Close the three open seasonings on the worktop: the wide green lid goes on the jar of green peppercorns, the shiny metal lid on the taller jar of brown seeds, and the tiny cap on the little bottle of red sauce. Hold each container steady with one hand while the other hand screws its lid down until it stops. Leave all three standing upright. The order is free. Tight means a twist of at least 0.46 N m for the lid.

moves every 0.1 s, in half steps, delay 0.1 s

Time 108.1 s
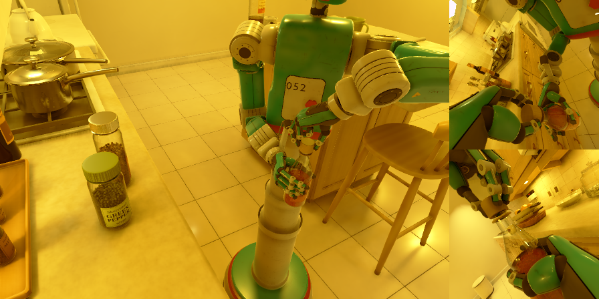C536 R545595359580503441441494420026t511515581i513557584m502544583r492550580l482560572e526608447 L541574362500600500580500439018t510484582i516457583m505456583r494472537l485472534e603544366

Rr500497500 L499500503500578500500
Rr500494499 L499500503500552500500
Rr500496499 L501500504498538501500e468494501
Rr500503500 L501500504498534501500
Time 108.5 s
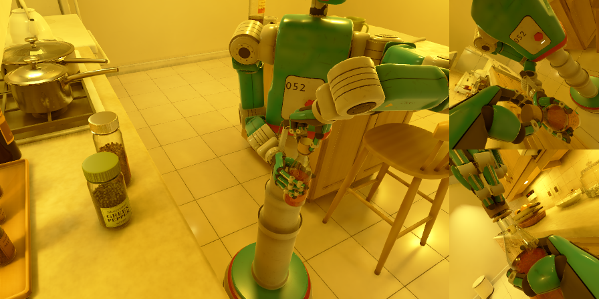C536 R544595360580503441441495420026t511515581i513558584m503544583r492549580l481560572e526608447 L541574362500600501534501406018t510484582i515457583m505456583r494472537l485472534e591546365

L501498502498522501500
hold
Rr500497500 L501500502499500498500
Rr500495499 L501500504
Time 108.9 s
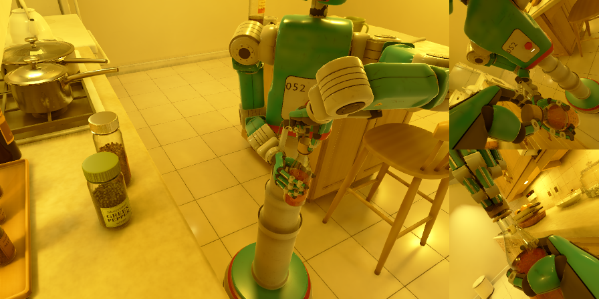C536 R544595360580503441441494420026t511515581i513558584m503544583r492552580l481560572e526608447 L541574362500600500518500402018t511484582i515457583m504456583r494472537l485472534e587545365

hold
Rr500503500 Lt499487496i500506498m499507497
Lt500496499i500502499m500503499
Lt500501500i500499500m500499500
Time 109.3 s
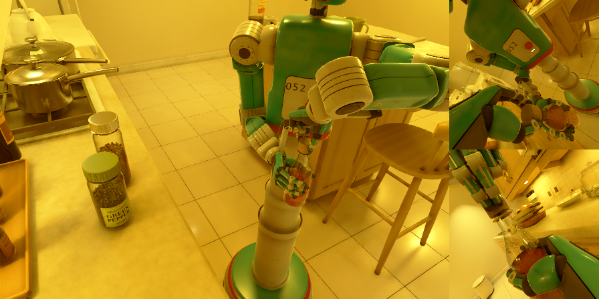C536 R544595360580503441441494420026t511515581i513558584m503544583r492550580l481560572e526608447 L541574362500600500518500402018t511484582i515457583m504456582r494472537l485472534e587545365

Rt502532485r500496500 Lt500503500i499497500m501497500
Lt500505500i499495500m500495500
Lt499511500i500487500m500487500r500501503l500501502
Rr500503500 Lt499509500i500489500m500490500
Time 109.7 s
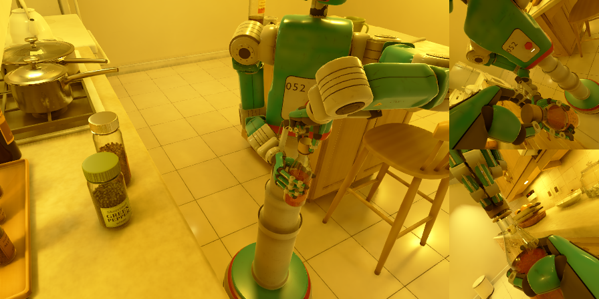C536 R544595360580503441441494420026t511515581i513558584m503544583r492549580l481560572e526608447 L541574362500600500518500402024t511487582i515453583m504452583r494472537l485472534e587545365

Lt499505500i500493500m500494500r500501505l500501503
Li500499500l500500501
Rr500497500 Lr500501503l501501503
Rr501495500
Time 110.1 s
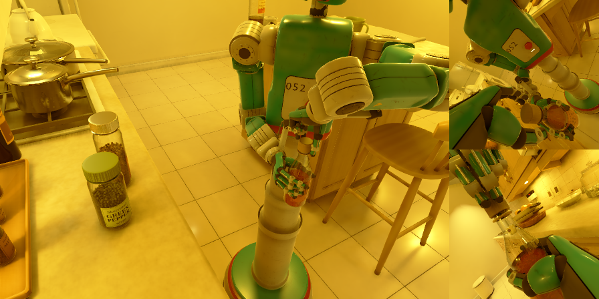C536 R544595360580503441441494420026t511515581i513558584m503544583r491552580l481560572e526608447 L541574362500600500518500402043t510495582i515443583m504443583r494473542l485473537e587545365

Lr500500501
Rr500503500 L501498504
L501496504
L501492502
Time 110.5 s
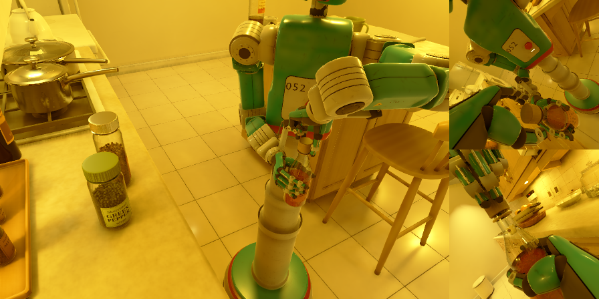C536 R544595360580503441441494420026t511515581i513557584m503544583r492550580l481560572e526608447 L541574362500600500518500402042t510495582i515443583m504443583r494474543l486474539e587545365

Rr500497500 L501480502
Rr500494499 L499466504500496500500
Rr500496500 L499462504500476500500
Rr500503500 L501466504500454500500e529478505
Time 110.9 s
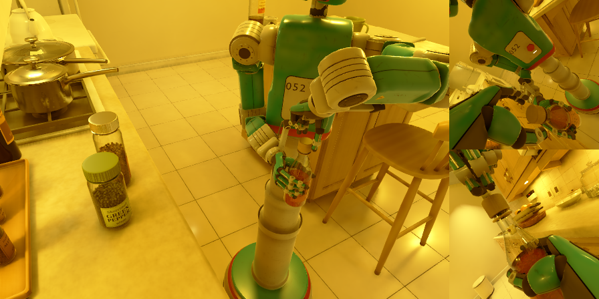C536 R544595360580503441441494420026t511515581i513557584m503544583r492549580l481560572e526608447 L541570361501600500519500402042t510495582i515443583m504443583r494473543l486474539e587543365

L503480503500430500500e551480505
L503492503498412501500
Rr500497500 L501498504500406500500
Rr500494499 L501498504500404500500
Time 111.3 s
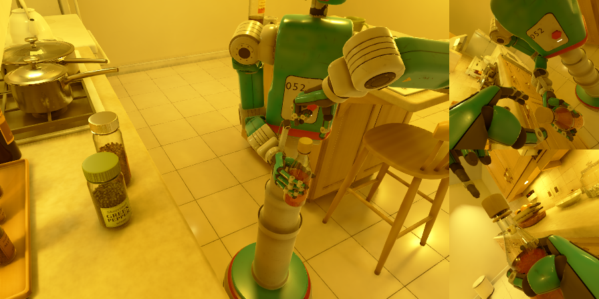C536 R544595360580503441441494420026t511515581i513557584m503544583r492552580l481560572e525608447 L541566362501600500562499422042t510495582i515443583m504443583r494473543l486474539e597539366

Rt501532485r500496500 L499498504500404500500e554476521
Rr500503500 L499500504501404502500
L499500503504406501500
R497498499500498500500 L497498497513408502500e514464523
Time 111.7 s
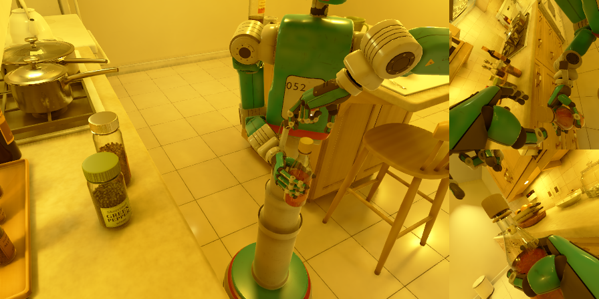C536 R545595360580503441441494420026t510515581i513557584m503544583r492550580l481560572e525608447 L541566362500600500598500480042t510495582i515443583m504443583r494473543l486474539e609535371

R496498495500496500500r500497500 L497498484532414508500
R493498492501496502500t503532485r500495499 L499502473548422517500
R494498489499494503500 L503506467554428527500
R495500487498492501500r500503500 L508508468555430536500
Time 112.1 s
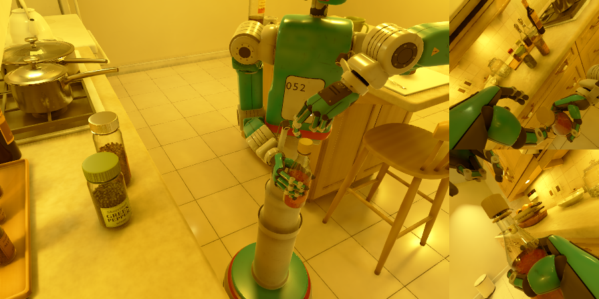C536 R544595358582503442443494418026t510515581i513557584m503544583r492550580l481561572e524608445 L541566359490598519591501541042t510495582i515443583m504443583r494473543l486474539e612531374

R493498487498492501500 L513510472551432543500e539528509
R494498489498492501500 L515512476545438548500e541524515
R495498493r500495500 L514510485531452540500
R496498495500496500500 L509508495519468529500
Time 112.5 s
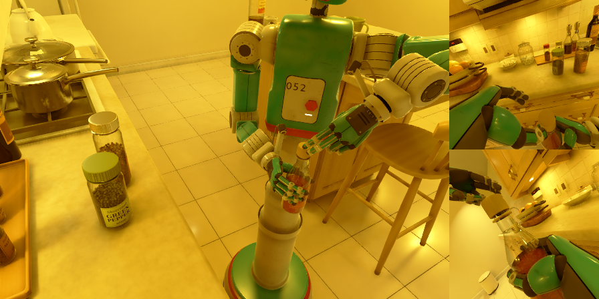C536 R543595355585503447448493415026t510515581i513557584m503544583r492552580l481561572e518609441 L542568352448577538560501580042t510495582i515443583m504443583r494473543l486474539e620537376

R495498498r500497500 L506506498512476523500
R496498499501498502500r500504500 L506506498510478522500
R496498499499498503500e481498488 L504506501512480521500e508504506
R497498497498498501500 L504508501514482529500e515538501
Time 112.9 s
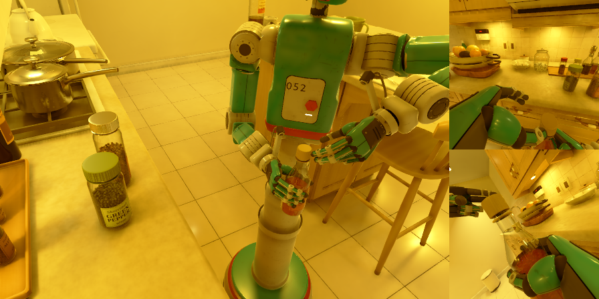C536 R542595354586503449449493414026t510515581i513557584m503544583r492550580l481561572e516609439 L544569350427560534542501591042t510495582i515443583m504443583r494473543l486474539e624538378

R496498495500496500500r500495499 L504514494517486543500e520570497
R498498494500496500500e492498490 L505520490520490557500e516588498
R497498497e485496486 L507522491519494559500e508582499
R497498499498498501500r500504501e485496488 L504524494518496557500e497564497
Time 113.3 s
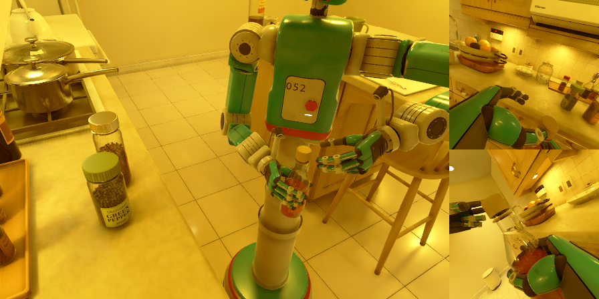C536 R542595353587504451452492413026t510515581i513557584m503544583r491549579l481561572e512608437 L544571348410531531533500594042t510495582i515443583m504443583r494473543l486474539e628550379

R496498501 L500520500515500543500e489540493
L499510503507500521500
Rr501495499 L499502504502500506500
hold
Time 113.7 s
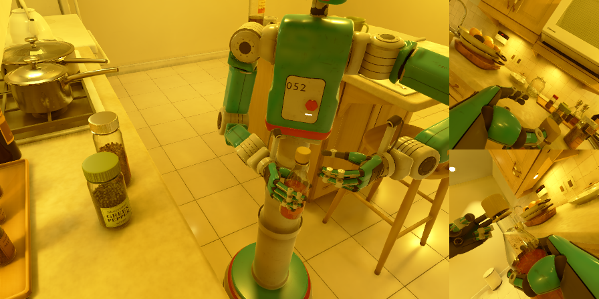C536 R542595352588503452452492413026t510515581i513557584m503544583r491553580l481561572e510608436 L545574347405500532532500595042t510495582i515443583m504443583r494473543l486474539e627559378

hold
Rr500503501
L495498504
R497498503 L493498505
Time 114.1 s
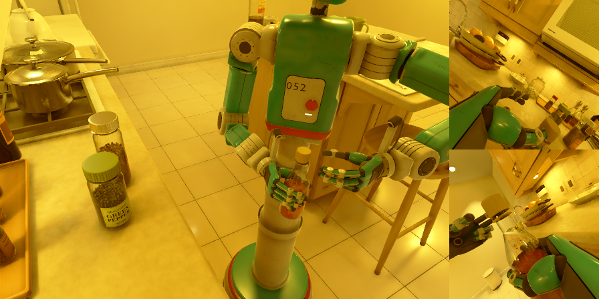C536 R542595352588503452452491413026t510515581i513557584m503544583r492550580l481561572e510608436 L545574347405499532532500595042t510495582i515443583m504443583r494473543l486474539e627559378

Rr500499499 L494498506
Rr500497499 L496498506
hold
hold
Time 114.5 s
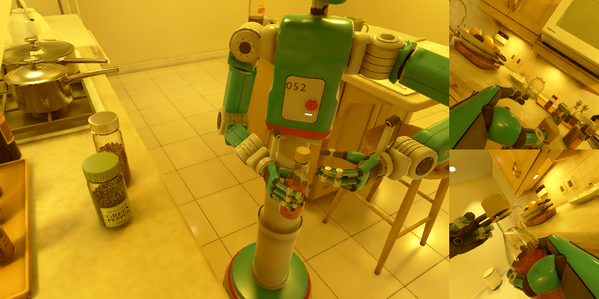C536 R541595352588503452452491413026t510515581i513557584m503544583r492551580l481561572e510608436 L545574347405499532532500595042t510495582i515443583m504443583r494473543l486474539e627560378

Rr500502500 Li500499500
Lt512493501i501493499m500497501r500500501
Lt530478495i501482496m500486500r499499514l500501504
Rr500496500 Lt536462484i502470487m499471495r497480533l497494521
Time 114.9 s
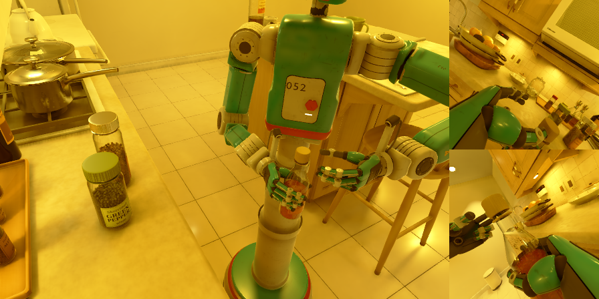C536 R541595352588503452452491413026t510515581i513557584m503544583r492551580l481561572e510608436 L545574347405499532532500595043t513494583i515441583m504442583r494473544l486474539e627560378

Lt522452472i501473485m499466489r495445528l490470529
Rr500498500 Lt498455471i501484489m499474487r496434506l486450516
Rr500503500 Lt489471480i500494495m499488492r498454491l488454498
Lt490487492i500496497m499495496r500485492l495477491
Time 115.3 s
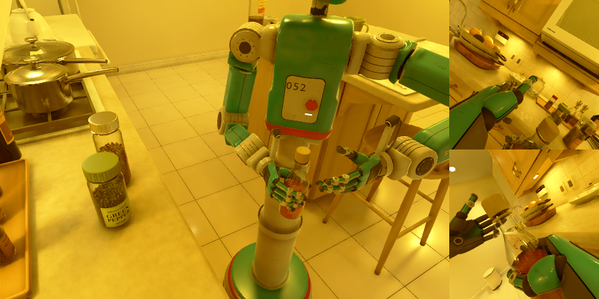C536 R541595352588503452452491413026t510515581i513557584m503544583r492549580l481561572e510608436 L545574347405499532532500595027t549445557i517410569m503406574r489425578l476448570e627560378

Li500504502m500501501r500498498l500492494
Rr500496500 Lt500501501i499520508m500514507r500507504l502500500
Lt501502502i498533505m500531507r501521506l504511505
Lt503504503i498531498m500534502r502533502l505524504
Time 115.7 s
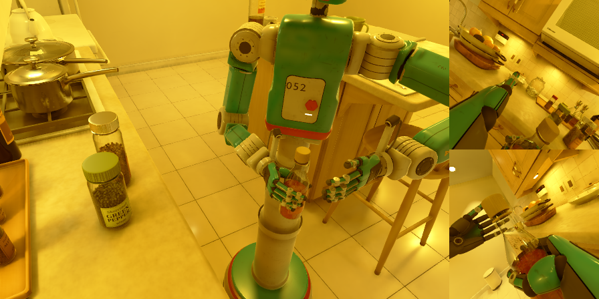C536 R541595352588503452452491413026t510515581i513557584m503544583r492551580l481561572e510608436 L545574347405499532532500595012t539433550i517416572m503407574r489411570l473423560e627560378

Rr500503500 Lt503504502i499518496m500525496r502528498l504526499
Li500506497r501517494l503518495
Li500502498m500505497
Rr500497500 Ll501503498
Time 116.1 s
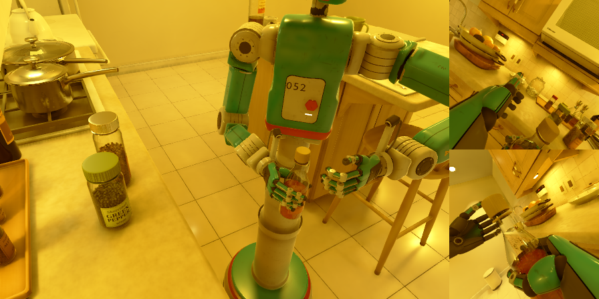C536 R541595352588503452452491413026t510515581i513557584m503544583r492551580l481561572e510608436 L545574347405499532532500595000t542437552i515446571m503442575r491446572l478452562e627560378

Rr500495499 L494498506
Rr500497500 L476500515
Rr500503500 L458500525
L444500535e470524481
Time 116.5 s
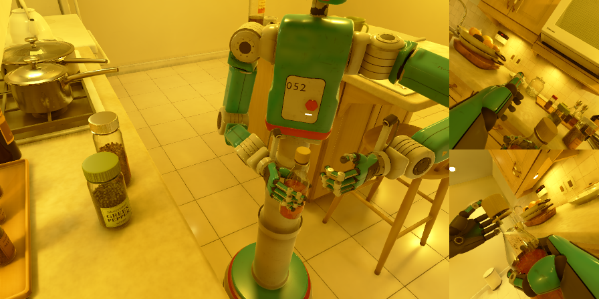C536 R542595352588503452452491413026t510515581i513557584m503544583r492549580l481561572e510608436 L543574348405499532532500595000t542437552i515447569m503444573r491448570l479455560e626561378

L439498538
Rr500496500 L446498534
Rr500494499 L461500527
R499498503r500497500 L475500519
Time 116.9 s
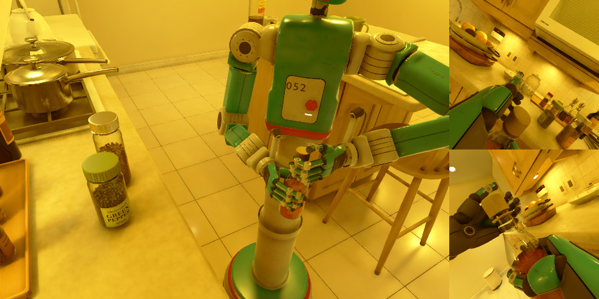C536 R541595352588503452452492413026t510515581i513557584m503544583r492551580l481561572e510608436 L532574355405499532532500595000t542437552i515447569m503444573r491448570l479455560e620563373

Rr500504500 L485500512
hold
hold
Rm501489496r500495499 L499498504
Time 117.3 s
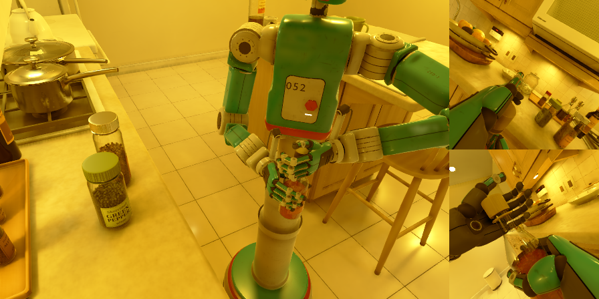C536 R541595352588503452452492413026t510515581i513557584m503544583r492552580l481561572e510608436 L528575357405500532532500595000t542437552i515447569m503444573r491448570l479455560e616562371

hold
Li500500501
Rm500489495r500503501 Lt500499500i500494504m500498502r500500501
Lt498497499i501480506m500486506r500492504l500498502
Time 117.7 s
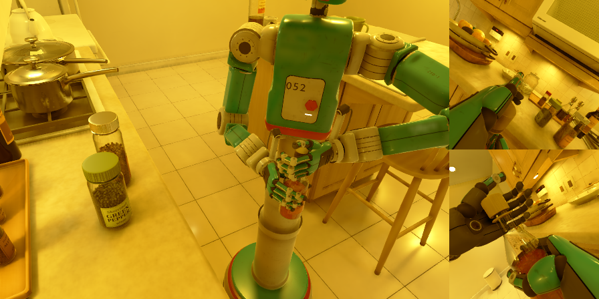C536 R541595352588503452452491413026t510515581i513557584m503544583r492549580l481561571e510608436 L528575357405500532532500595000t542437552i515447569m503444573r491448570l479455560e616562371

Lt494495498i502469501m500471505r499478506l498487505
Rt503532485r500497499 Lt496496498i502469493m500463494r498465499l496474502
Lm500471488r498470494l495471495
Lt499499499i501491493m500486491r498480490l497481494
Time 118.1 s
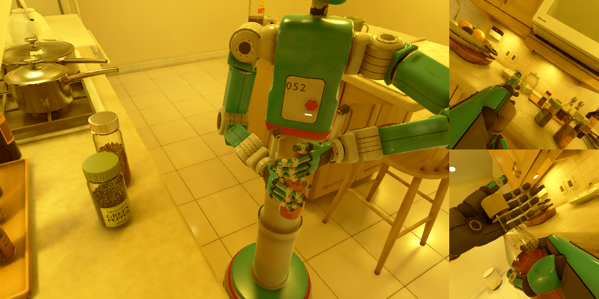C536 R541595352588503452452492413026t510515581i513557584m503544583r492552580l481561571e510608436 L528574357405500532532500595008t539433551i517416572m503415579r490426576l477441566e616562371

Rr500501500 Lt498499500m500494495r499491493l499492495
Lt500501502i499515509m500506505r500498498
Lt500508507i497548509m500537515r501521512l500507505
Rr500498500 Lt496515513i496562486m500566499r504556508l504530510
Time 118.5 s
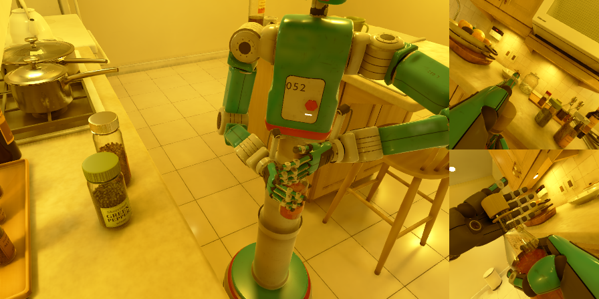C536 R541595352588503452452492413026t510515581i513557584m503544583r492551580l481561571e510608436 L528574357405500532532500595017t538433550i517410569m503401570r488406566l475422559e616562371

Lt487521514i497545468m501561470r505566479l510550494
Lt487517510i498518470m503535460r503544461l510544473
Rr500502500 Lt490510505i500503486r501515467l510522470
Lt495503501i500501492r500501487l503503481
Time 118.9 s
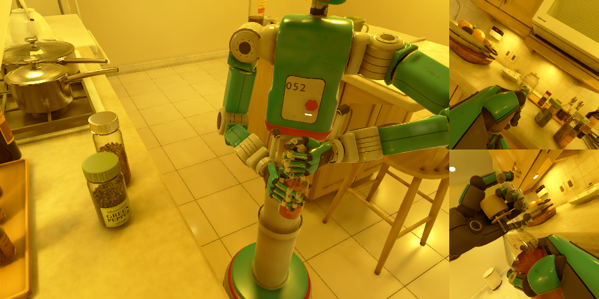C536 R541595352588503452452491413026t510515581i513557584m503544583r492550580l482561571e510608436 L528575357405500532532500595000t527452566i513472551m504473552r493475554l483472555e616562371

Lt498501499m500499493r500500494
Rt504533485r500497500 Lt498503500i500499493m500499493l500498491
R497496503r500495500 L499498503t498504501i500499493m500498492r501499494l500498490
Rr500497500 L497498503499504498500i500499492r501498493
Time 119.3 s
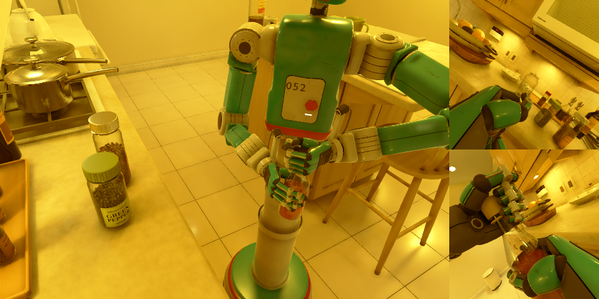C536 R542595352587504452452491413026t510515581i514557584m503544583r492551580l482561571e510608436 L528574357405499532532500595000t523456566i513473548m504475548r493477545l485476544e616562371

Rr500503500 L497496510498518501500m500498492r501498493l500497490
L502498512498528501500i501499492m500498492r501498492l500497490e506532511
L505500509497528499500i501498491m500498491r501497492l500497489e501508502
Rr500496499l499496501 L503500509497526499500m500497491l500496490
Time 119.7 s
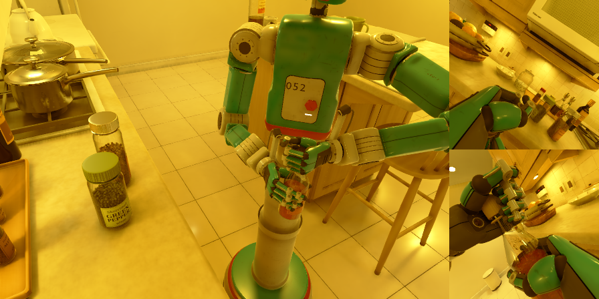C536 R541595352587504451452491413026t510515581i513557584m503544583r492552580l482561571e510608436 L527574358409499542542500591000t522459568i514473547m503474547r493477544l485477542e617565372

Rr500494499 L500500513498530501500i500498491m500497491r501497491l500495490
L502500516498536501500i500498490l500494490
Rr500503501 L503500516497540499500m500497491r501496490
L507500514497540499500m500496490
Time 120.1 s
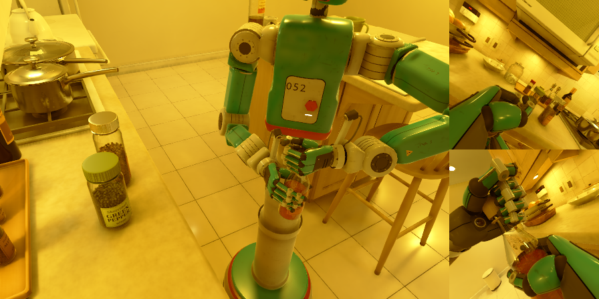C536 R541595352587504451452491413026t510515581i513558584m503544583r492549579l481562571e511608436 L528574360419499559559500581000t522459568i514473546m503474546r493477544l485477541e614558370

L509500514498540501500t499499501i500498489r501496489
Rr500498500l501496501 L508500512498542501500t500499501m500496489l500496488
Rt505533485r500495499 L508500512498542501500r502496489
Rr500497499 L508498512500542500500t500498499i500498489r502496488
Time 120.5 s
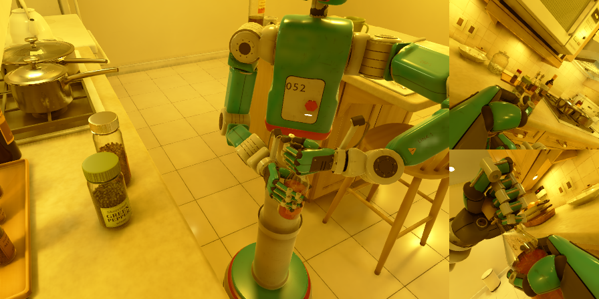C536 R541595352587504450451491413026t510515581i513557584m503544583r492552580l481561571e511608437 L530574362437500578578500563000t522459569i514472546m503474546r493476544l485476542e608551367

Rt504533484r500503500 L510498511501542502500t500497498
L512500511501542502500t499496498i500499488e461512492
L512500511500542500500t499497498m501496489l500497487e459516491
Rr500495499l500496501 L512500511500542500500t499497498r502496487
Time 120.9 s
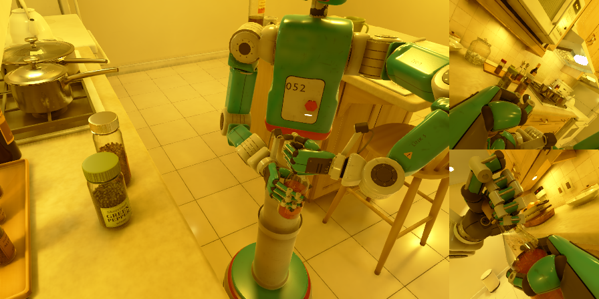C536 R541595352586504450450491414026t511515581i513557584m503544583r492552580l482561571e512608437 L533574364460500592592500540000t524458568i514472546m503473546r493476544l486476542e601550365

L512498509500538500500l500497486
Rt503533485r500497500l500495502 L509498507500526500500i499499487r503496487
Rm500491497r500504501
Lm500496488r503496486l499495488
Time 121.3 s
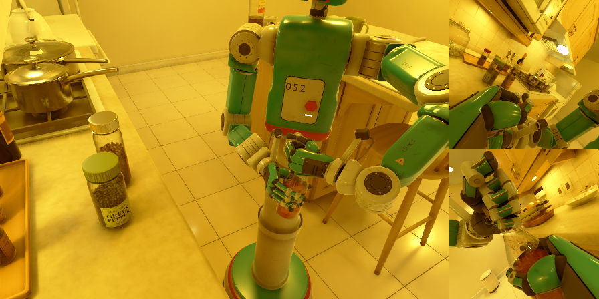C536 R541595352586504449450491414025t511515581i513557584m503543582r492548579l482561571e513609437 L535574365481500598598499519000t524457567i514472546m504473546r493476544l486478540e595552364

Lm500497488
Rt502532485r500498500 Lt499500500i500500498m500501498r500499497l500499498
Rr500496499 Lt505498499i500499510m500502503r500499499
Lt512489495i502481530m500494524r500498512l500499502
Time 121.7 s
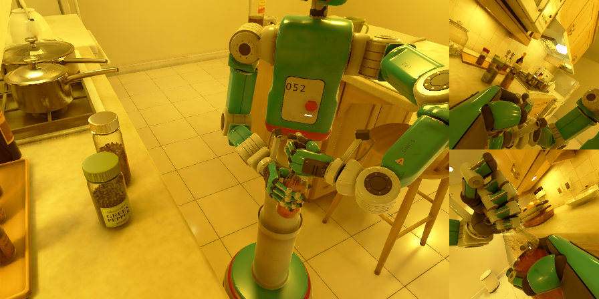C536 R541595352586504449450491414025t511515581i513557584m503543582r492552580l482561571e513609437 L535574365481500598598499519000t524457567i513473546m504473546r493477543l486478541e595552364

Rr500503500 L500498506t514482489i505448527m499462536r498479533l496490519
Lt508478482i505437509m500430519r496443529l490465525
Lt501483485i502451489m499437499r495431506l488448513
Rr500496500 Lt498490490m499465487l491455497
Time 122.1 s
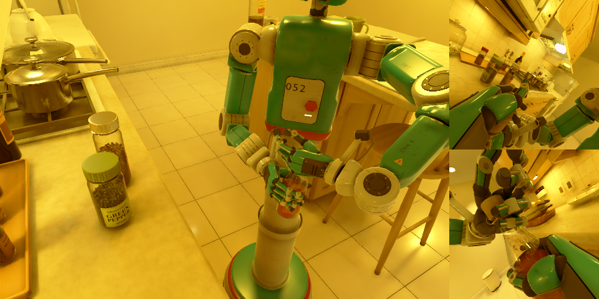C536 R541595352587503451451491413025t510515581i513557584m503542582r492552580l481562571e511608437 L535574365483500599599499517000t539441558i518428578m504438585r491456578l482468562e594552364

Rr500494499 L502498506501500502500t500497496i499497497m500489492r500485492l496479492
Rm500493497r500496500 Li499509505m500498498r500498499l499493495
Rr500504500 Lt502502501i498523508m500514506r501509506l501500500
L500500506t501502502i498532503m500531507r502523507l503511504
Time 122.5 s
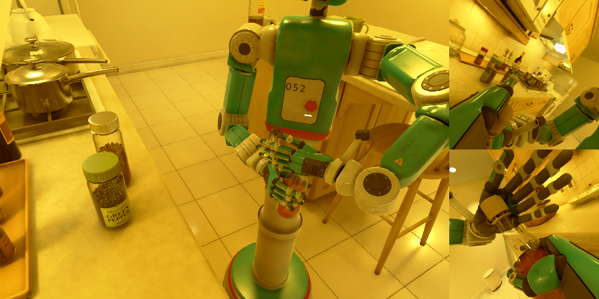C536 R541595352587503452452491413025t510515581i513557584m503542582r492547580l481562571e511608436 L535574365483500599599500517015t539432548i517411569m503403572r489409569l473425561e594552364

Li499526498m500532502r502531503l505524503
Rr500497500 Lt502502502i500515496m500525496r502528496l505525498
Rr500494499 Lt503503502i500505498l503516496
Lt503503502i500503498m500506497r500506497l501507497
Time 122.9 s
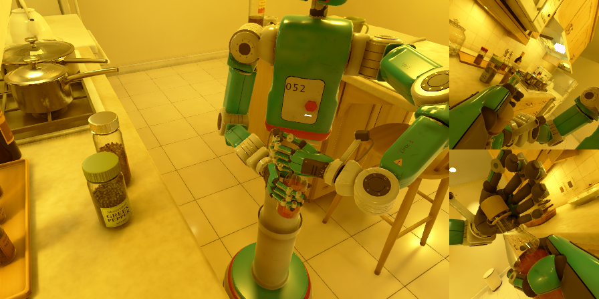C536 R541595352588503452452491413025t510515581i513557584m503542582r492552580l481562571e510608436 L535574365484500599599500517000t541434550i515444571m503438576r491441574l478446564e594552364

Rr500503501 Lt502502502r500503498l500504498
L499496503
L497494492t500501501
L495480487t500501501
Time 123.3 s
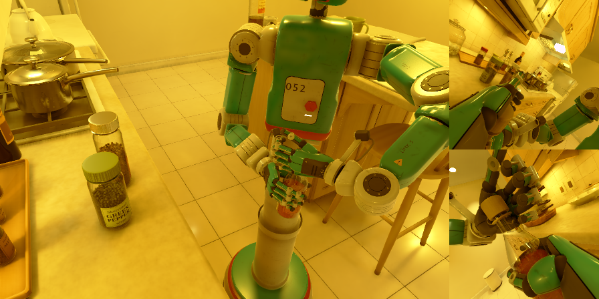C536 R541595352588503452452491413024t510515580i513557584m503542582r492551580l481562571e510608436 L535574365484500599599500516000t544438553i515447569m503444573r491448570l479454560e594552364

Rr500499499 L497444491t499500500
R497498503 L499416496
R492498507 L500414500t499499499
R479498514500502500500 L501432502
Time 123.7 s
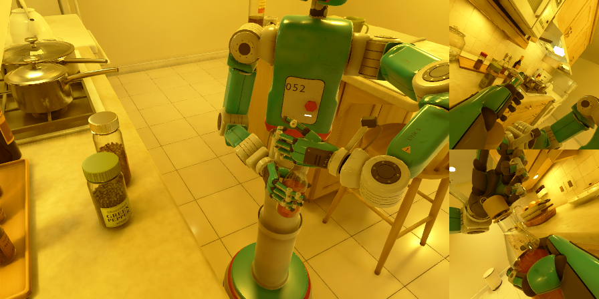C536 R541595352588503452452491413024t512516580i513557584m503542582r492551580l481561571e510608436 L534564362483500599599500517000t543438553i515447569m503444573r491449569l479455560e594548365

R454498527500506500500 L499462503
R428498542502512499500
R407496554500518500500 L499498504
R396496560500522500500t500531486i501487501r500499500l501495501
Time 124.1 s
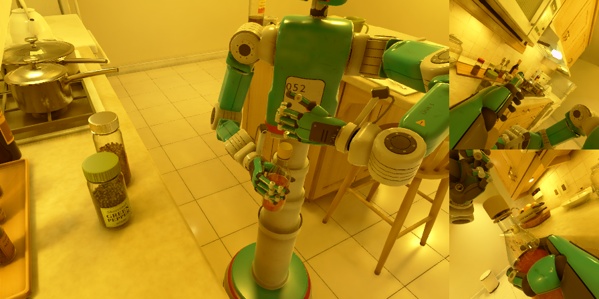C536 R532594357585503448448492415024t512516580i513557584m503542582r492550580l481561571e504607443 L534555361483500599599500517000t543437553i515447569m503444573r491449569l479455560e594543365

R392494561500526500500
R392494561500530500500l501494501
R394494561501534502500r500502501
R394494559501536502500
